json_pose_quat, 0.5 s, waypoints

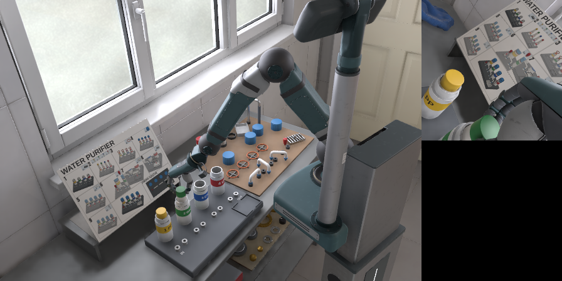R 436 358 188, 1 2 -100, 75 66 2, 29, tips 15 25 124, 21 69 125, 4 69 125. Base. Camera -541 889 1166, 67 -47 -57, -61 -79 -6
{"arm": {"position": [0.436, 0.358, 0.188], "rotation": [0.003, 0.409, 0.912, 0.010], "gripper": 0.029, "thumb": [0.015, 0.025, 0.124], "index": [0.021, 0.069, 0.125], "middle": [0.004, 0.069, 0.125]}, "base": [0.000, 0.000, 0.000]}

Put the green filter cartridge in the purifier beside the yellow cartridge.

{"arm": {"position": [0.436, 0.358, 0.162], "rotation": [0.004, 0.410, 0.912, 0.011], "gripper": 0.014, "thumb": [0.016, 0.044, 0.119], "index": [0.020, 0.057, 0.122], "middle": [0.004, 0.062, 0.123]}}
